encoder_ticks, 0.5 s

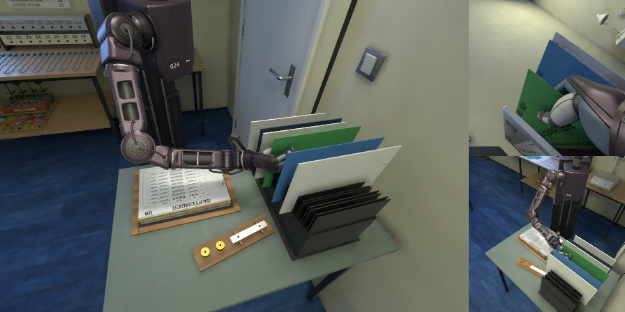R joints 33 29 -63 84 83 37 48, 579 -17 234, 46 86 24, 84 -51 19, 1, tips 13 31 104, 18 46 105, 3 45 105, -10 45 102, -23 47 91. Torso joints 738. Base. Camera 703 -518 660, -39 61 -70, 81 59 6
2421,2377,1336,3006,2994,2468,2589,1,13,31,104,18,46,105,3,45,105,-10,45,102,-23,47,91,738,0,0,2048

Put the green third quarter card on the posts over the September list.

2382,2456,1356,3104,3019,2468,2569,1,14,44,99,17,38,102,3,42,103,-10,40,102,-23,41,91,737,0,0,2048
